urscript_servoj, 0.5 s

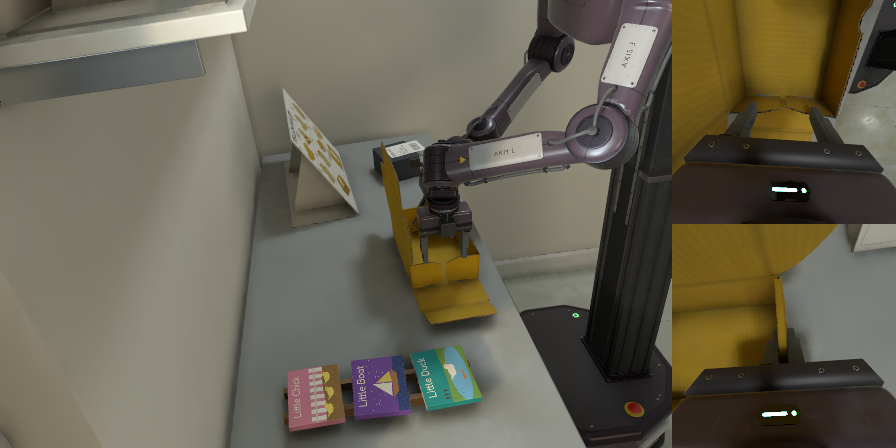R joints -8 8 -34 76 18 -35 19, 433 -94 38, 54 3 -84, 4 -100 0, 8. L joints 24 24 -51 73 -64 -52 15, 409 128 83, 1 -1 -100, -100 -1 -1, 76. Torso joints 919. Base. Camera 616 1132 850, 2 -84 -54, -99 6 -13
servoj([-0.1316, 0.1395, -0.5978, 1.3208, 0.3156, -0.6185, 0.3251]) # right
rq_move(235) # right
servoj([0.4233, 0.4222, -0.8870, 1.2794, -1.1102, -0.9015, 0.2544]) # left
rq_move(79) # left
set_torso([0.919])
set_base([0.000, 0.000, 0.0000])

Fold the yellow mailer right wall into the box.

servoj([-0.0878, 0.1060, -0.5876, 1.1723, 0.2905, -0.5363, 0.3507]) # right
rq_move(199) # right
servoj([0.4243, 0.4171, -0.8939, 1.2543, -1.1010, -0.8925, 0.2397]) # left
rq_move(78) # left
set_torso([0.916])
set_base([0.000, 0.000, 0.0003])
